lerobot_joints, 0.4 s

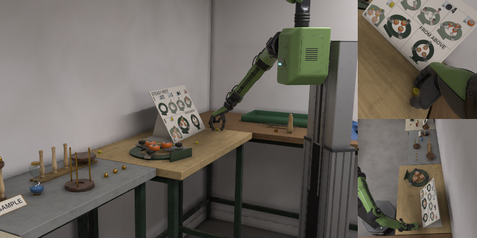R joints -51 72 62 14 91, 219 -673 16, 0 0 -100, 92 -40 0, 33, tips 15 22 124, 23 71 126, 6 71 126, -10 40 66. Torso joints 852. Base. Camera 916 1727 537, -18 -97 -18, -98 19 1
{"j1.pos": -51.0, "j2.pos": 72.1, "j3.pos": 61.8, "j4.pos": 13.6, "j5.pos": 90.9, "grip.pos": 35, "thumb_x.pos": 14.8, "thumb_y.pos": 22.4, "thumb_z.pos": 124.4, "index_x.pos": 23.4, "index_y.pos": 70.8, "index_z.pos": 125.7, "middle_x.pos": 5.9, "middle_y.pos": 70.9, "middle_z.pos": 125.8, "ring_x.pos": -10.0, "ring_y.pos": 40.0, "ring_z.pos": 65.7, "t1.pos": 851.9, "forward.pos": 0.0, "left.pos": 0.0, "turn_left.pos": 0.0}

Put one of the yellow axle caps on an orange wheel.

{"j1.pos": -51.0, "j2.pos": 72.0, "j3.pos": 62.1, "j4.pos": 13.1, "j5.pos": 91.2, "grip.pos": 17, "thumb_x.pos": 15.0, "thumb_y.pos": 30.4, "thumb_z.pos": 124.4, "index_x.pos": 23.4, "index_y.pos": 60.4, "index_z.pos": 125.8, "middle_x.pos": 5.9, "middle_y.pos": 60.4, "middle_z.pos": 125.8, "ring_x.pos": -10.0, "ring_y.pos": 40.0, "ring_z.pos": 65.6, "t1.pos": 851.9, "forward.pos": 0.0, "left.pos": 0.0, "turn_left.pos": 0.0}
